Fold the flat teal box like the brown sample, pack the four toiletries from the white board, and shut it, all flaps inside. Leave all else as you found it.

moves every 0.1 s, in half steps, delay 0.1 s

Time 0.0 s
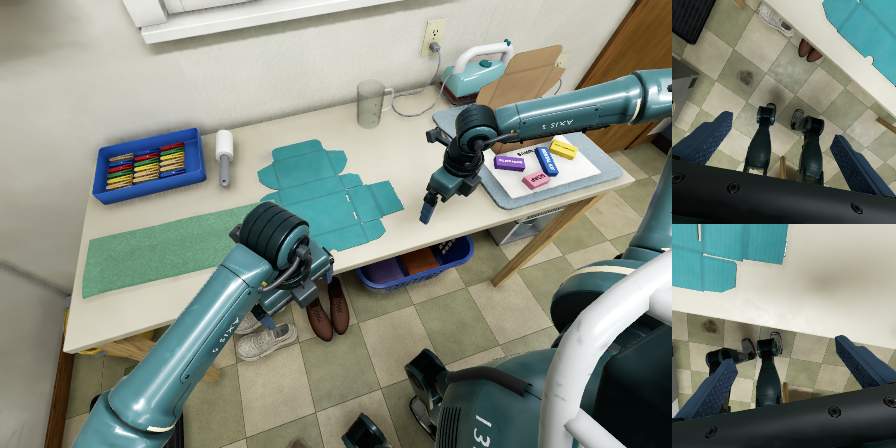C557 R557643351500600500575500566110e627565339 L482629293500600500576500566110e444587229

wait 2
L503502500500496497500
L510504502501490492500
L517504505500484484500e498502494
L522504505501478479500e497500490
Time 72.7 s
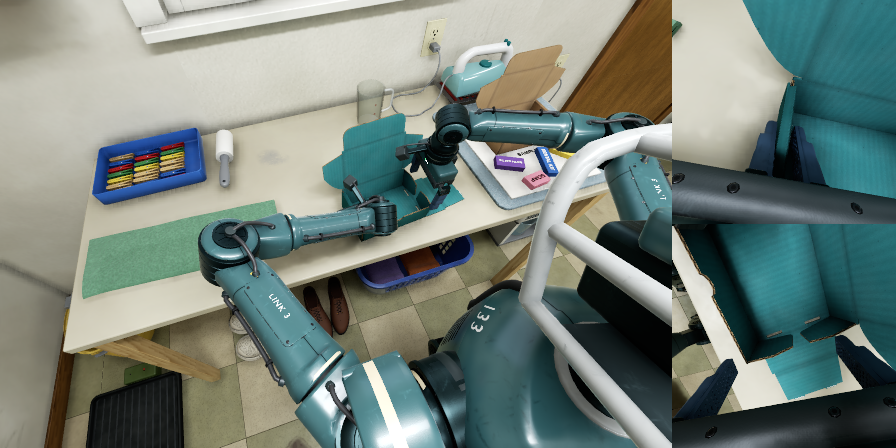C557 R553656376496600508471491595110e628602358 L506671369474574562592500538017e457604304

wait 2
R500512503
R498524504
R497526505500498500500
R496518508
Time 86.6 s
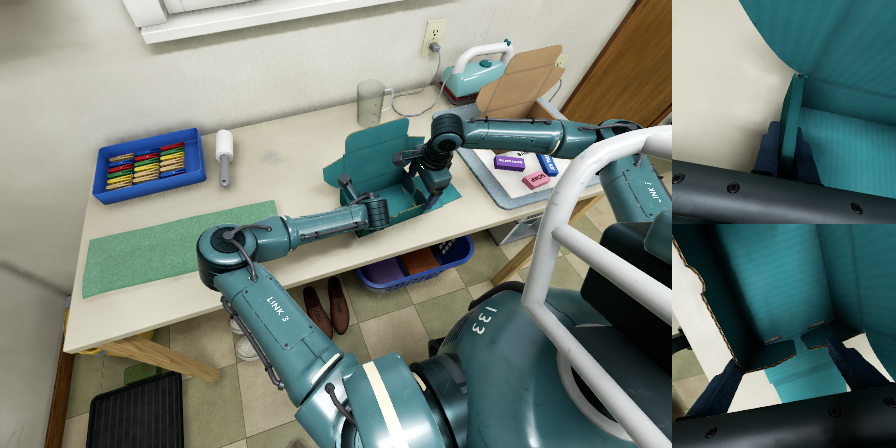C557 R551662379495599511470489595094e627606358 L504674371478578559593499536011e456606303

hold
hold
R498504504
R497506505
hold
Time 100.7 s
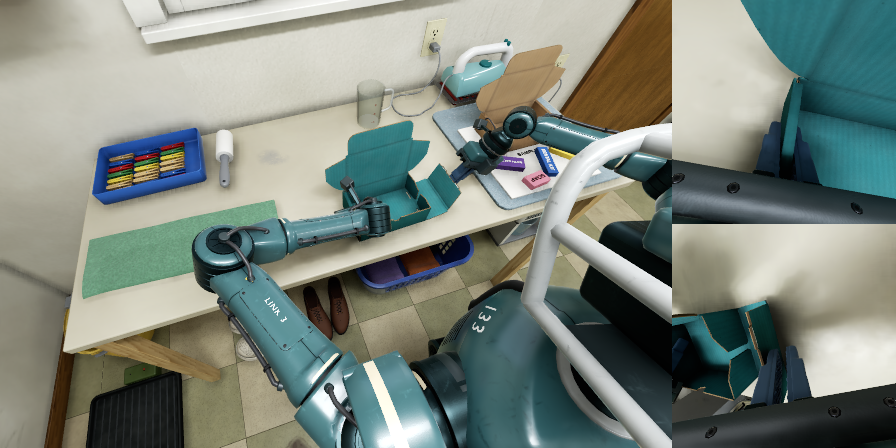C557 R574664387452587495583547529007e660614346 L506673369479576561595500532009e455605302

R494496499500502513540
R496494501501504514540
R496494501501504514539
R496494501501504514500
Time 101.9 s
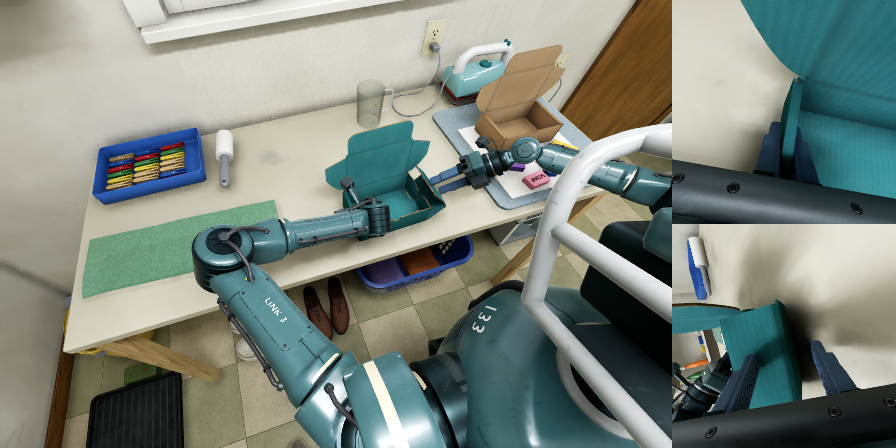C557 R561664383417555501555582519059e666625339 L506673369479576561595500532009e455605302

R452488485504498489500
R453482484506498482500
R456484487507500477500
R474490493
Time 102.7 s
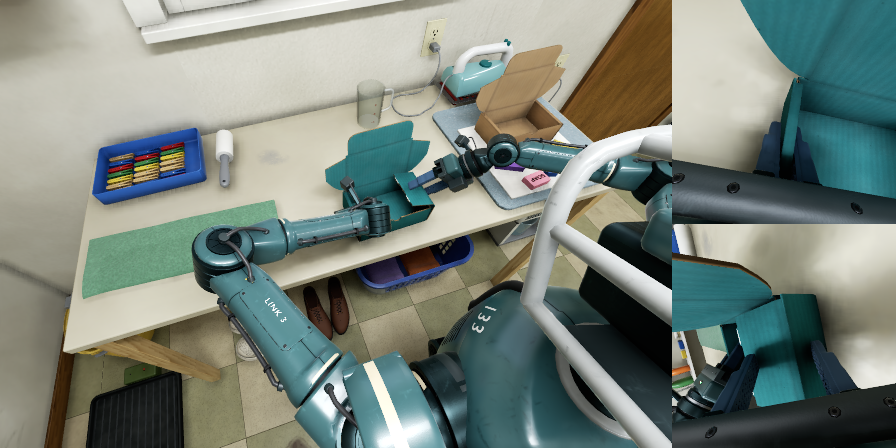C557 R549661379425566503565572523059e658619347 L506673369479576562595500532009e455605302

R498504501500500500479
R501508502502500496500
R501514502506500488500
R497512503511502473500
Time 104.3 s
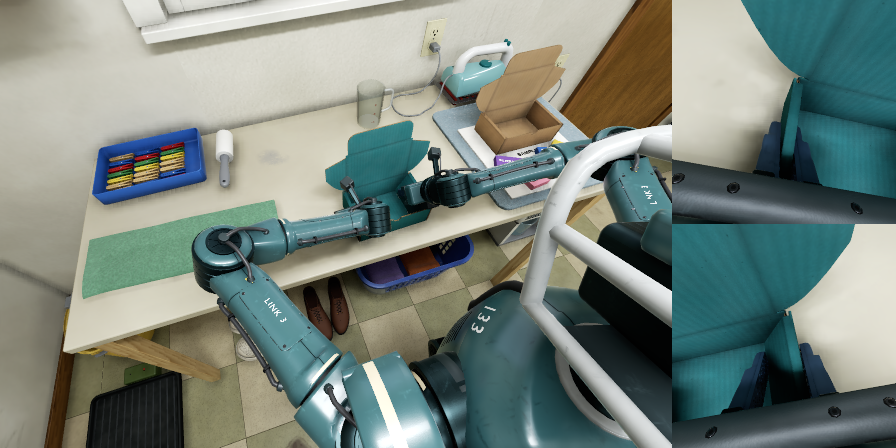C557 R546669386477574563594501534036e631610358 L506673369479576562595500532009e455605302

R500504503500500500500
hold
hold
R509506505500500500490
R515508509500500500490
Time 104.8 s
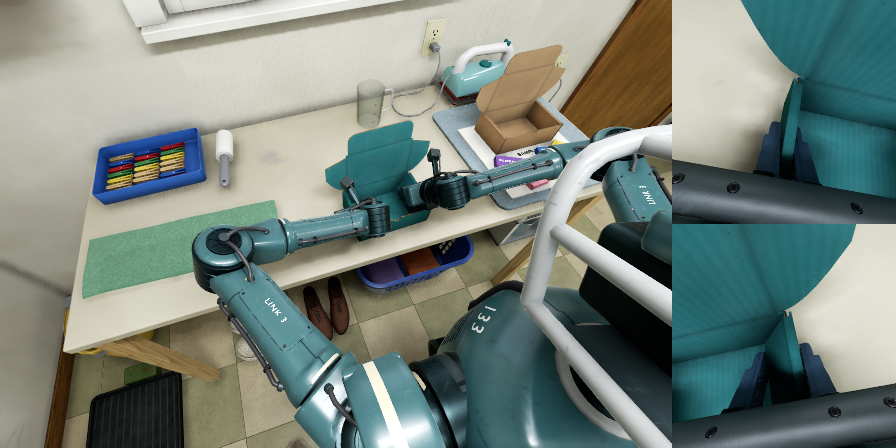C557 R546669386476574563594501534036e631610358 L506673369479576562595500532009e455605302

R518508509500500500464
R513504507
R515504509
hold
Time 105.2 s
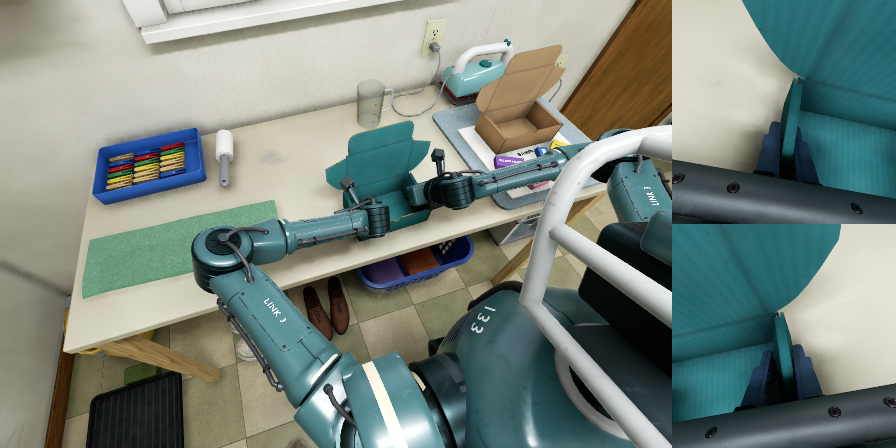C557 R548669386475574563594503534016e634611357 L506673369479576562595500532009e455605302

R506508508
R502510506
R501516504
R501522504
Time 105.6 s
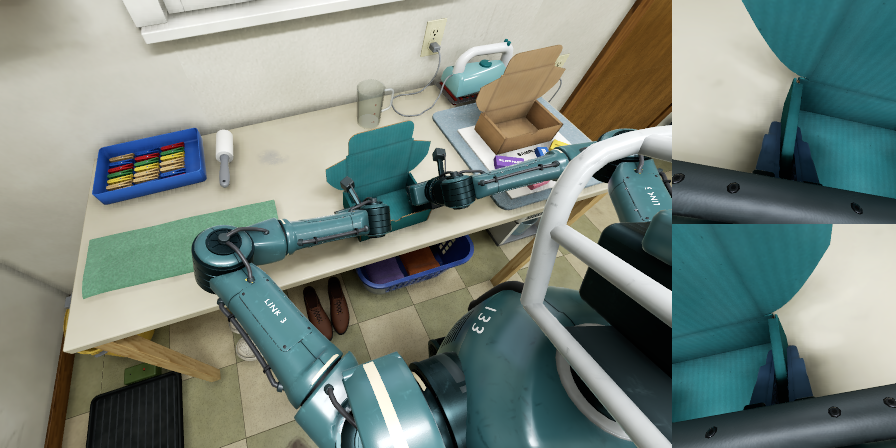C557 R549669387476574564594501534009e634610357 L506673369479576562595500532009e455605302

R501532504e496506501
R501540504e493512501
R501548504
R503554503
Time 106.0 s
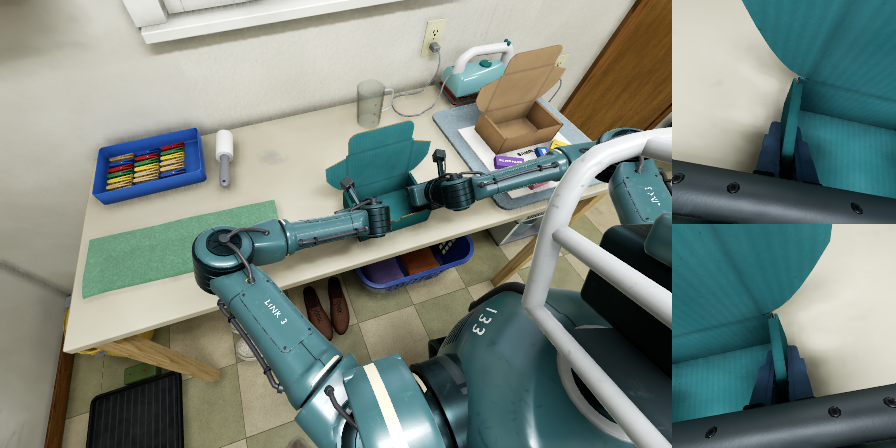C557 R549671387476573564594501534010e634611357 L506673369479576562595500532009e455605302

hold
R503544503
hold
hold
R503542503498500494513
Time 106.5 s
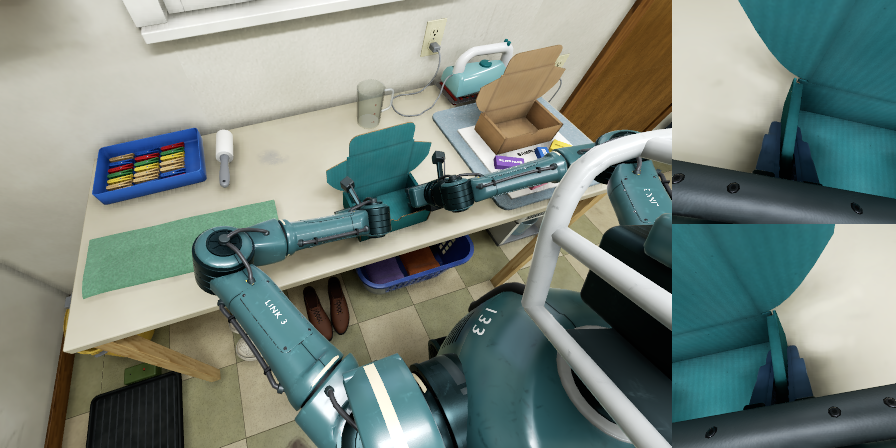C557 R549671387476573564594501534009e634611357 L506673369479576562595500532009e455606302

R504542505500500490500
R507538505503500487500
R506530508506500488500
R502520506505500496500
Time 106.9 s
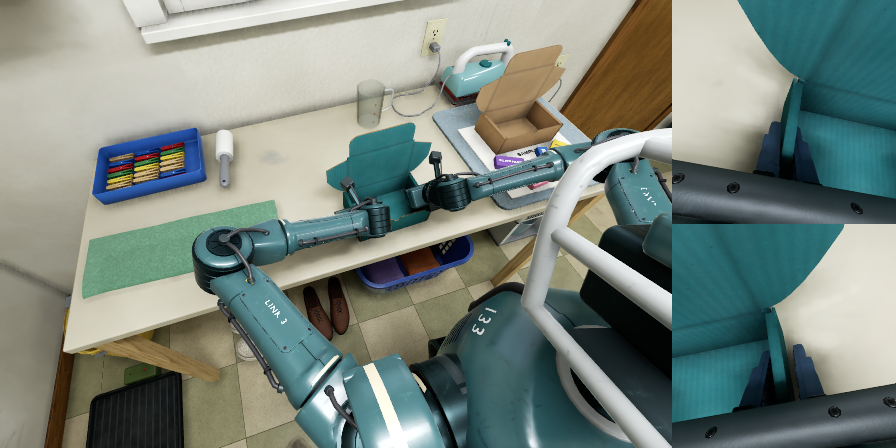C557 R550673387482576563594495534022e631610358 L506673369479576562595500532009e455606302

R498506507503500507500
R497492505503500513500
R495482507502500512500
R497486505
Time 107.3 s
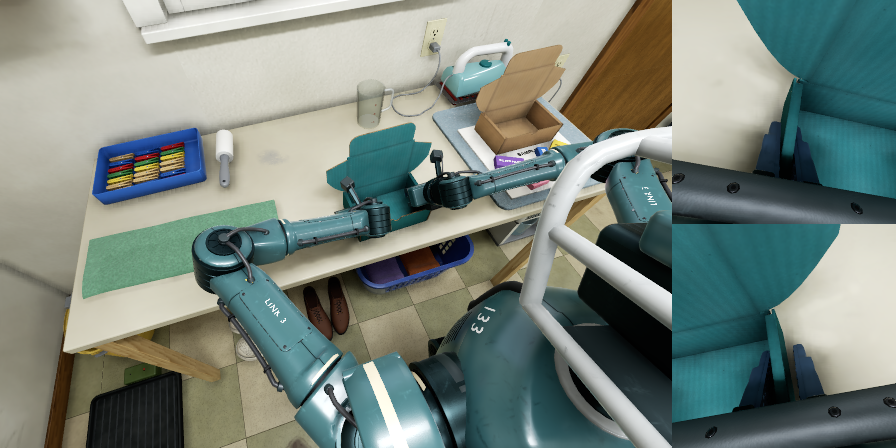C557 R549671387478575562594499534022e633611357 L506673369479576562595500532009e455605301

R497492503503500503500
hold
hold
hold
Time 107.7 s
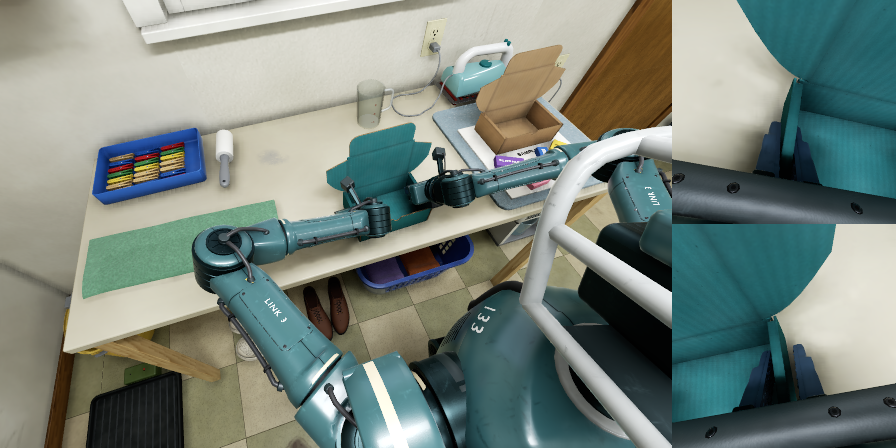C557 R549670387477574563594501534022e634610357 L506673369479576562595500532009e455605302

hold
hold
R500504500
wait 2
R498502501
hold
R498502501500500500512 L499522496497502500531
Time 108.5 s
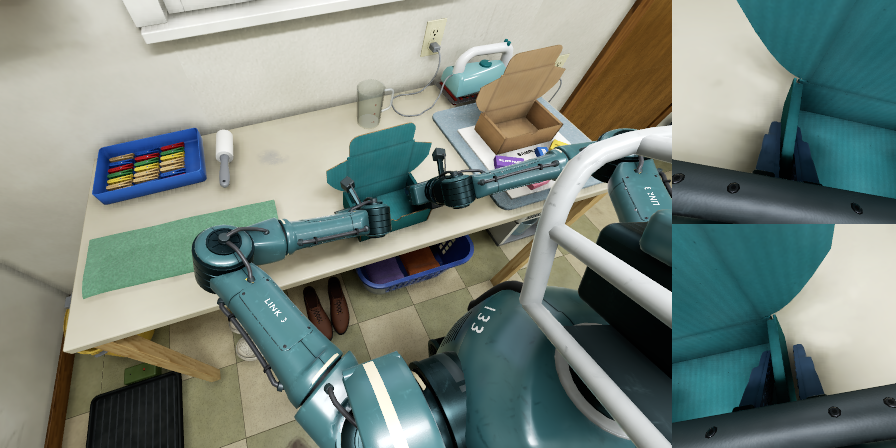C557 R549670387477574563594501534022e634610357 L506673369479576562595500532009e455605302

hold
hold
hold
hold
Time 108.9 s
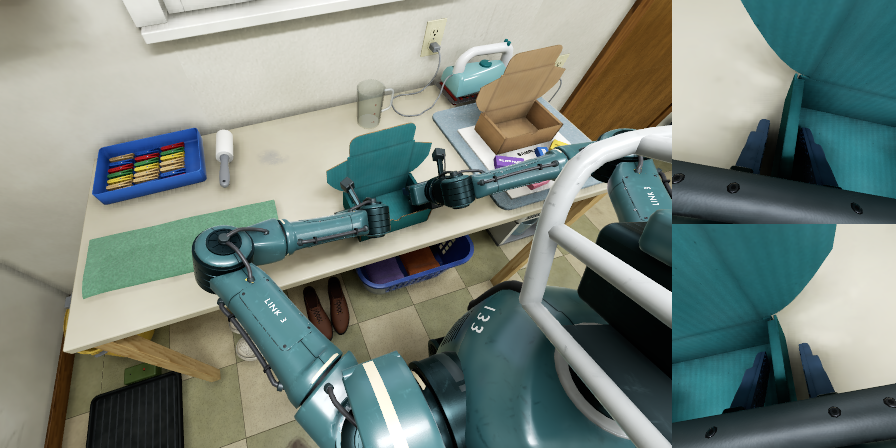C557 R549670387477574563594501534034e634610357 L506674368480577560595500531040e454606301

hold
R500482500 L496494498
R502446496e506464498 L497464500e495498494
R505418493e512450496 L498432501e491462489
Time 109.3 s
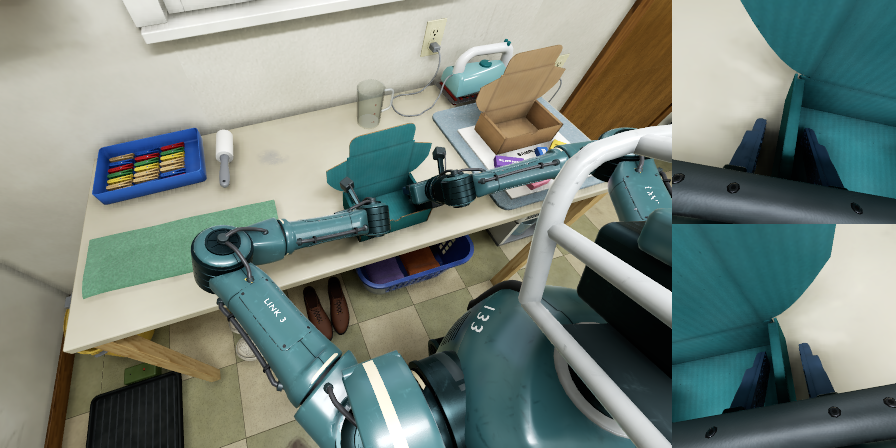C557 R549668387477574563594501534034e634610357 L506673368480578560595500531040e454605301

R509408492e518448493 L500418500e498446491
R527412496493500498500e533452486 L496420495500500500500e493448485
R552408501486500496500e554450477 L488426492496500498500e486458476
R573408505482502494500e570456469 L471434480489500496500
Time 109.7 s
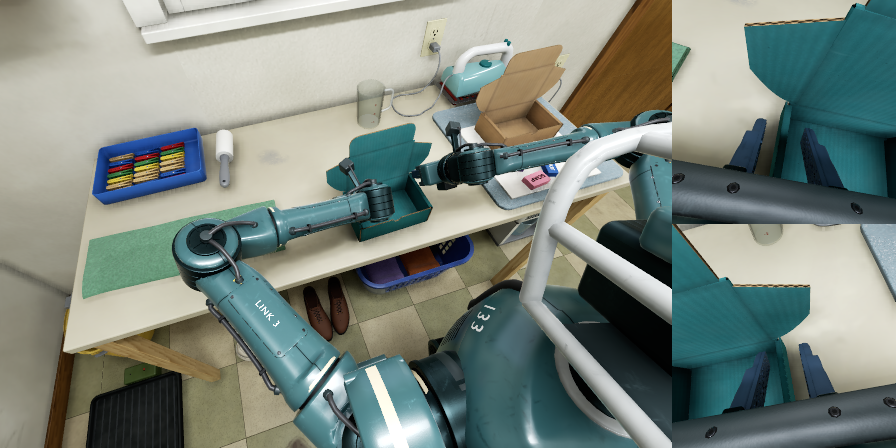C557 R555646386478577560594501534034e642597354 L504655367480578560595500531040e452595297

R585408506479502493500e571462464 L454446465477500493500
R592420506477502493500e568470460 L440458454468500489500
R603430507475502492500 L430462448464502488500
R612454505472502491500 L430464448464502488500
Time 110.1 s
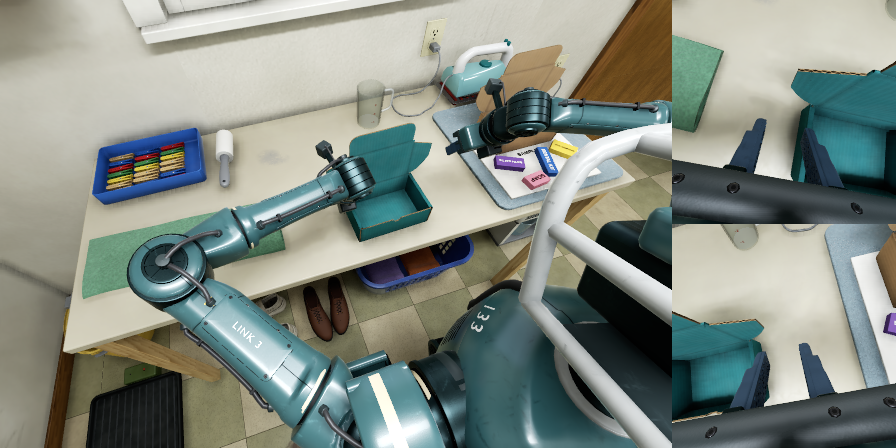C557 R574629387482586547595501532034e657590346 L493645359486589544595500531040e444590285

R623474503468502489500 L428464445464500488500
R627490501467502488500 L428462445464500488500
R628500500468502489500 L429462447464502488500
R631504500468502489500e547512460 L428462445463502489500e489490468
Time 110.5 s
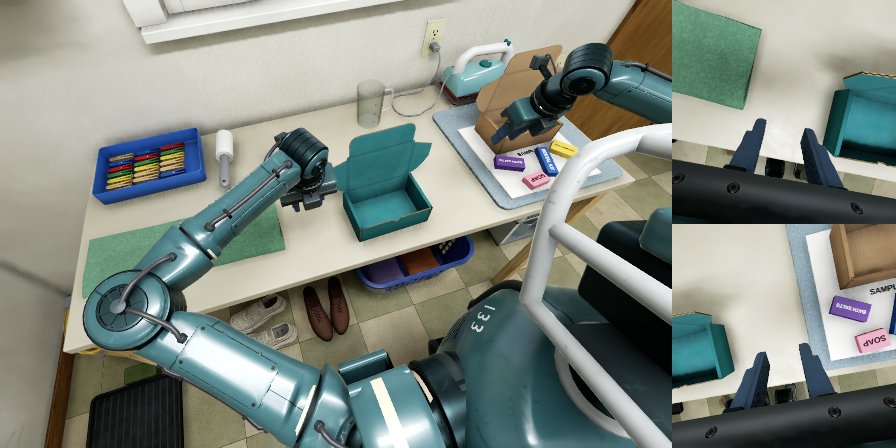C557 R600625387489596527595502531034e669593337 L477637348494598520595500530040e439589274

R630506498470502488500 L431462445463502489500e494488477
R631502500470502488500 L445468457472500491500
R630502498470502488500 L471486480486500496500
R601502498475502492500 L492498496
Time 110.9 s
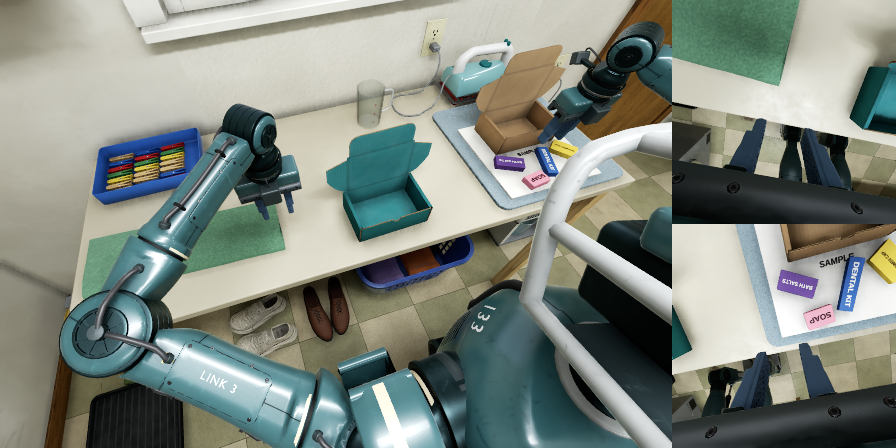C557 R627626387496600506595502530034e676595331 L466630339501600501596499530040e438588270

R554502500487502493500 L500502500498500501500
hold
R497500500500500497500
hold
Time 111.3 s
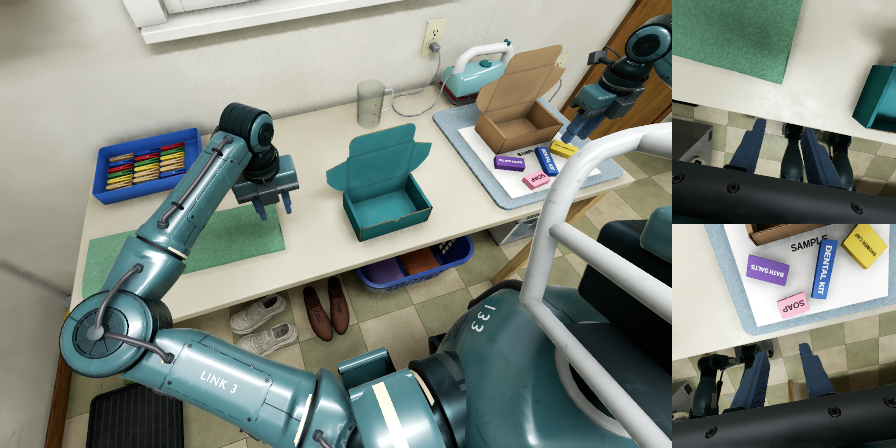C557 R634626387499600500596501529034e677596330 L466631339500600500596500530040e438588270

B500498502
B502492507
R500502503 B505483515
B507476521
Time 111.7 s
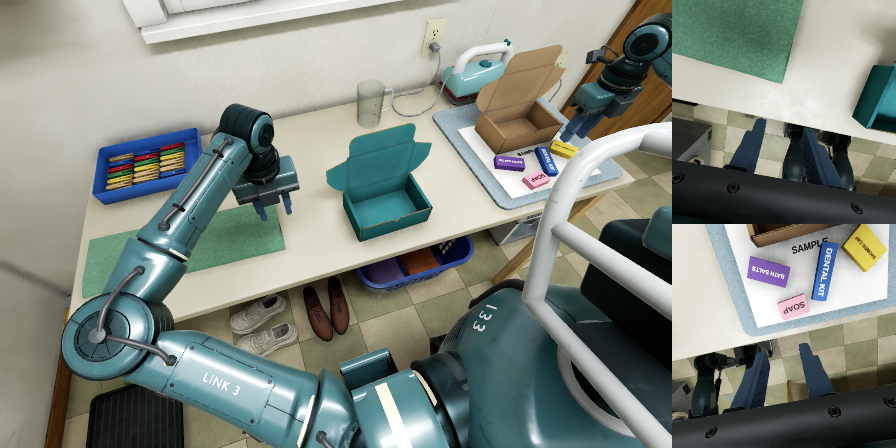C557 R633625388499600500595501530034e677596332 L467631339500600500595500531040e439588270

B509471525
R500500500 B509471526
B508473524
B505480518
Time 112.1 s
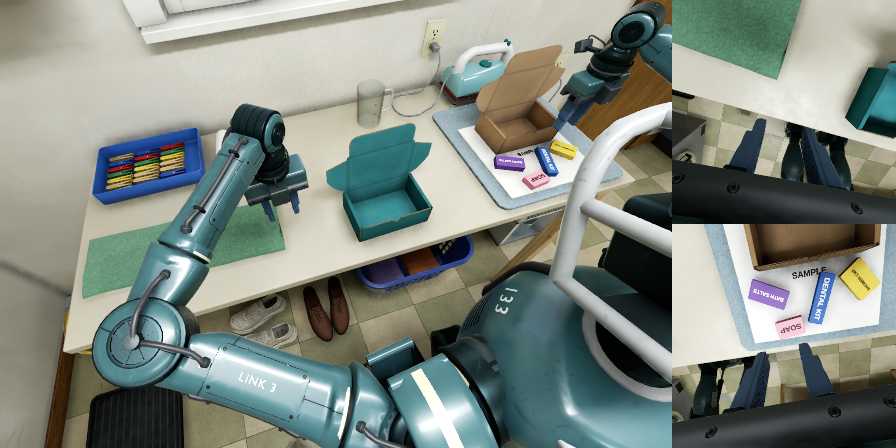C557 R633626400499600500593501537034e681596346 L471631339500600500593500537040e447588268

B503489510
hold
hold
hold
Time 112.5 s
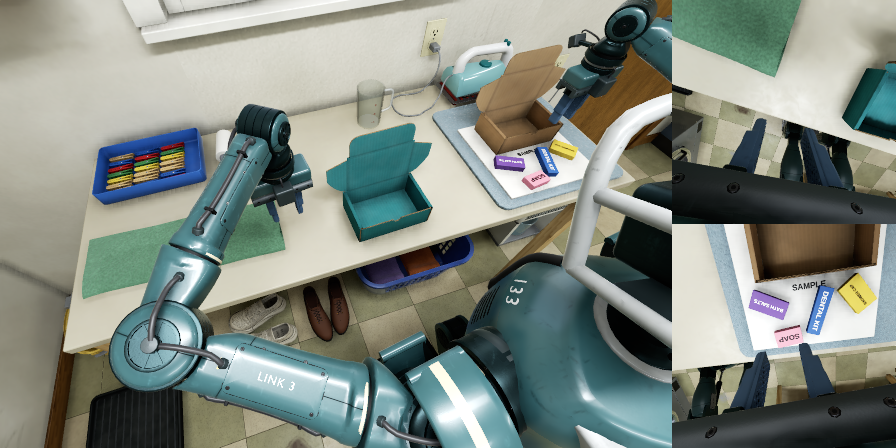C557 R633626404499600500592501539034e682596353 L472631339500600500592500540040e451588267

hold
hold
hold
R494526505500480500522
R489554509500458500500
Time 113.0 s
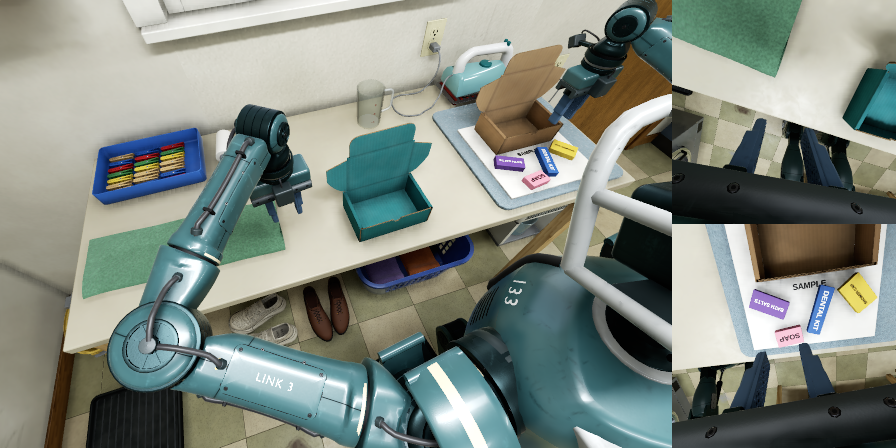C557 R633626404499600500592501540034e682596353 L472631339500600500592500540040e451588267

R485570510500448500500
R485568510500446500500
R488566510500448500500
R488566510500448500500
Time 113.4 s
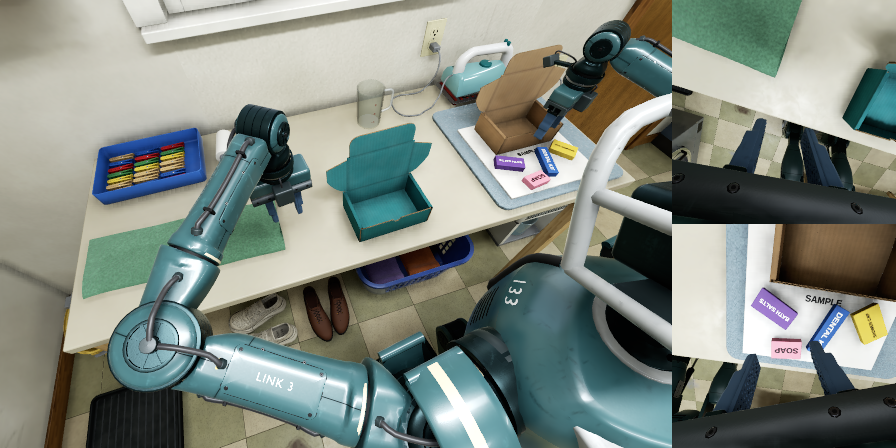C557 R630640406499600500571501571056e681600354 L472631339500600500592500540040e451588267

R486566511502448499500
R485566510502448499500
R485568510500448500500e489512512
R486566508500450500500e491506508
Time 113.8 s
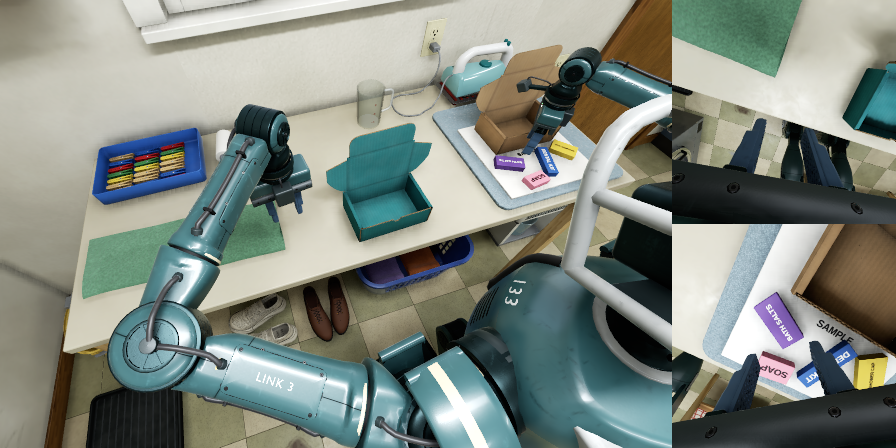C557 R627654408500600500540500592056e679603356 L472631339500600500592500540040e451588267

R491564508500464500500
R494558505500478500500
R498548501500490500500
R500540500
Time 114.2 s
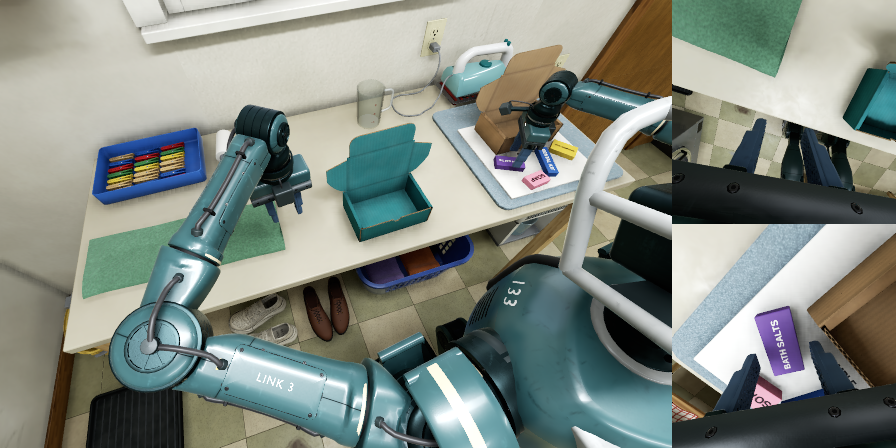C557 R625667410500600499517501599056e678606358 L472631339500600500592500540040e451588267

R500522500
hold
hold
hold
